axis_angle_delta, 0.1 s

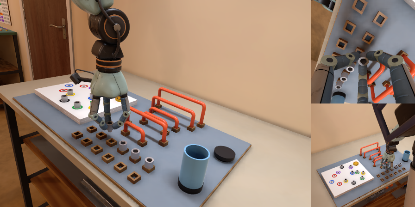R 369 -97 68, 1 0 -100, 100 1 1, 16, tips 0 -16 145, 14 7 145, -14 7 145. Base. Camera 52 -501 362, 72 57 -40, 65 -75 9

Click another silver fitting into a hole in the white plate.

position: 1.7 4.2 1.6; rotation: 0.50 0.86 -0.06 0.2; gripper: 0.1; thumb: 0.0 0.4 -0.2; index: -0.8 -0.3 -0.4; middle: 0.7 -0.3 -0.3
base: 0.0 0.0 0.0
